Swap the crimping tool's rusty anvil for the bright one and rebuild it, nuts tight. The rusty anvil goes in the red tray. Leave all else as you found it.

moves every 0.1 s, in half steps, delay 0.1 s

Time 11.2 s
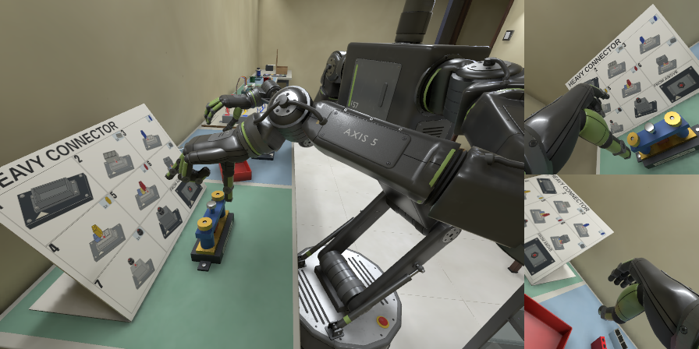C531 R464566444443581487427442463051t515514624i521580626m504580625r488581622l473583610e552592496 L473560342466594503594534493072t515512623i515395624m506457576r490460569l479461561e570533290

L515506556t500486501i500513501
L521508573t500488500i500513500
L520510581t500487500i500513500
L515516576t500487500i500512500
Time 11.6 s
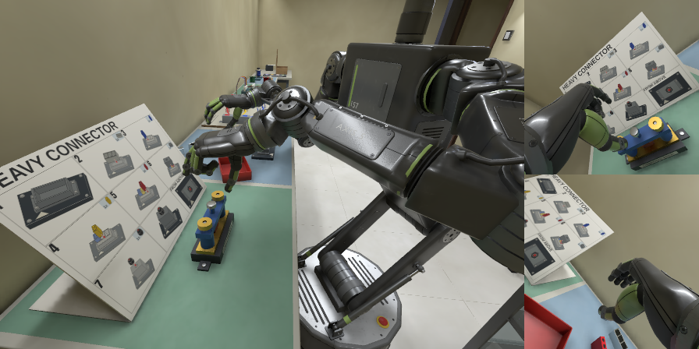C531 R464566444443581487427442463051t515514624i521580626m504580625r488581622l473583610e552592496 L475562353466594503594534493048t515497624i515411625m506457574r490460567l479461560e565534292

L510524559t500488500
L500530532t500497500i500505500
L496528514t500498500i500504500
Lt500498500
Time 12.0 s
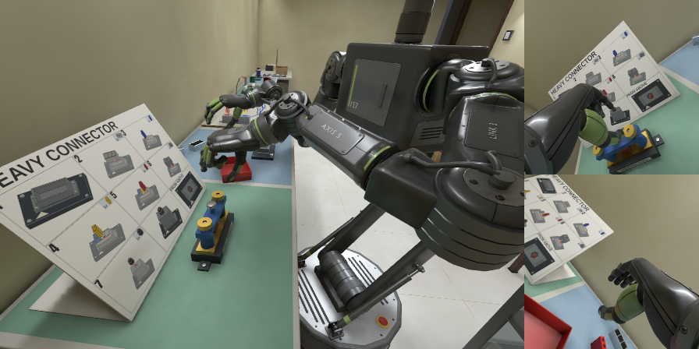C531 R464566444443581487427442463051t515514624i521580626m504580625r488581622l473583610e552592496 L477567365466594502594534493028t515483624i515423625m506457574r490460566l479461560e558540298

Lt500501500i500501500
Lt501489498i501511498m500500499r500500498l500500499
Lt500498500i500501500m500499500r500500499l500501500
L502504499499514494500t500494499i500505499m500500499l500500499
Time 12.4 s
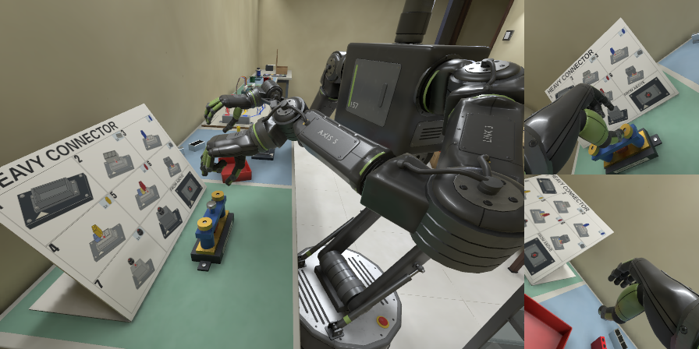C531 R464566444443581487427442463051t515514624i521580626m504580625r488581622l473583610e552592496 L476569366466594503594534493024t515481624i516428625m506457574r490460566l479461559e557541299

L500514496495540482500t499502501i499496501m500500501r500500501l500500501e509462483
L498520492492560474500e506448483
L495518491490564474500e493454495
L493518492486564476500t500501500e476468511
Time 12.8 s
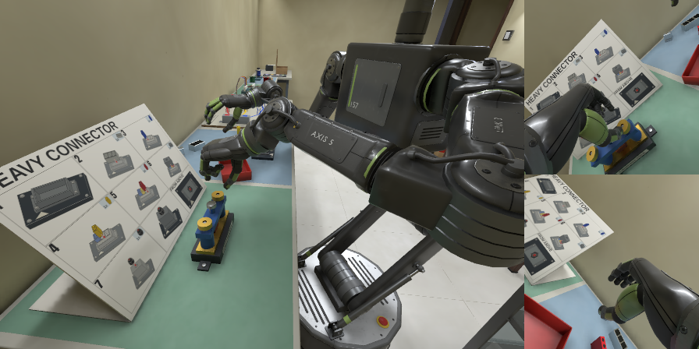C531 R464566444443581487427442463051t515514624i521580626m504580625r488581622l473583610e552592496 L476573365479598507592522467021t515479624i515428625m506457574r490460566l479461560e559534296

L494518497482566476500
L498520501485558481500
L502522503492534491500
L503522501t500495500i500505500
